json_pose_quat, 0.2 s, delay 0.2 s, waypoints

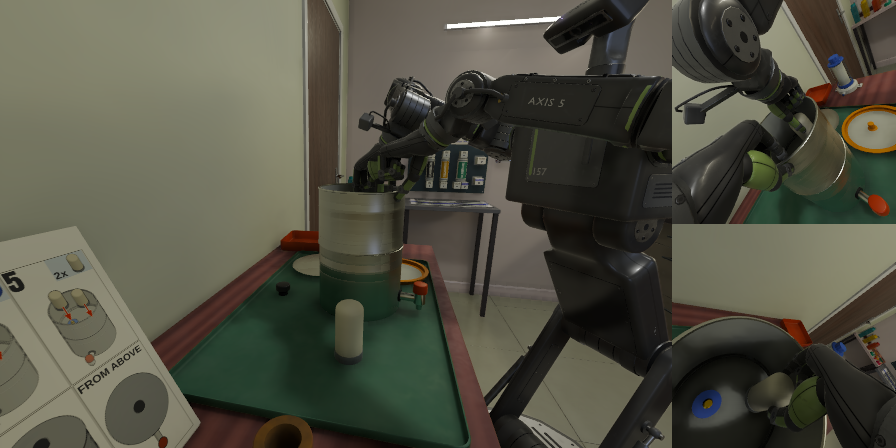R 487 -168 251, 0 -1 -100, 32 -95 1, 31, tips 14 14 124, 15 76 126, 6 45 63, -10 43 57, -22 42 51. L 478 -41 281, 10 -24 -97, -37 89 -26, 0, tips 16 -41 123, 17 -53 125, 6 -45 62, -10 -43 56, -22 -42 51. Base. Camera 766 503 359, -28 -93 -23, -96 28 1
{"right": {"position": [0.487, -0.168, 0.251], "rotation": [0.003, 0.987, 0.162, 0.000], "gripper": 0.031, "thumb": [0.014, 0.014, 0.124], "index": [0.015, 0.076, 0.126], "middle": [0.006, 0.045, 0.063], "ring": [-0.010, 0.043, 0.057], "little": [-0.022, 0.042, 0.051]}, "left": {"position": [0.478, -0.041, 0.281], "rotation": [0.026, -0.195, 0.972, -0.129], "gripper": 0.000, "thumb": [0.016, -0.041, 0.123], "index": [0.017, -0.053, 0.125], "middle": [0.006, -0.045, 0.062], "ring": [-0.010, -0.043, 0.056], "little": [-0.022, -0.042, 0.051]}, "base": [0.000, 0.000, 0.000]}

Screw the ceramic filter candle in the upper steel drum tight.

{"right": {"rotation": [0.003, 0.936, 0.351, -0.001], "gripper": 0.040, "thumb": [0.014, 0.009, 0.124], "index": [0.015, 0.084, 0.126], "middle": [0.006, 0.045, 0.069], "ring": [-0.010, 0.040, 0.064], "little": [-0.022, 0.041, 0.055]}, "left": {"position": [0.478, -0.041, 0.279], "rotation": [0.025, -0.193, 0.973, -0.126], "thumb": [0.020, -0.069, 0.109], "index": [0.024, -0.020, 0.104], "ring": [-0.010, -0.044, 0.056], "little": [-0.021, -0.041, 0.051]}}
